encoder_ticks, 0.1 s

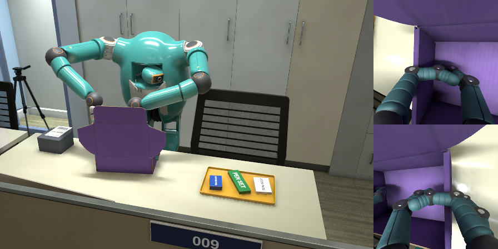R joints 100 51 -102 97 -107 39 -15, 550 -82 58, 32 28 -91, 10 -96 -26, 2, tips 0 -12 142, 12 -24 96, -12 39 145. L joints 89 35 -84 89 -123 88 -9, 537 107 45, 31 30 -90, 10 -95 -28, 0, tips 0 12 142, 12 20 96, -12 -29 153. Torso joints 451. Base. Camera 1747 441 762, -90 -13 -41, -15 99 2
3180,2626,888,3151,830,2490,1873,2,0,-12,142,12,-24,96,-12,39,145,3060,2447,1091,3062,649,3044,1945,0,0,12,142,12,20,96,-12,-29,153,451,0,0,2048

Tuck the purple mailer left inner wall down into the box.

3167,2618,887,3133,843,2475,1856,3,0,-12,142,12,-20,104,-12,36,145,3033,2473,1100,3069,643,2988,1940,0,0,12,142,12,17,100,-12,-26,153,449,0,0,2048
